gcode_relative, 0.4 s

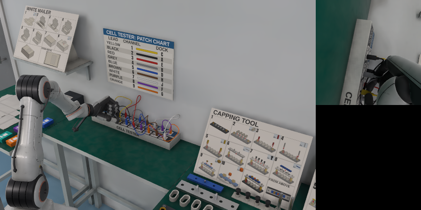R 752 -62 63, 31 -81 -49, 95 32 6, 0, tips 22 53 154, 26 78 156, 9 64 89, -14 61 79, -31 59 72. Base. Camera -620 -691 983, 83 26 -49, 29 -96 -1

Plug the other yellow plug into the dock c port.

G91 G1 X-1.2 Y0.2 Z-9.3 A0.1 B-0.2 C-0.1 S0.0
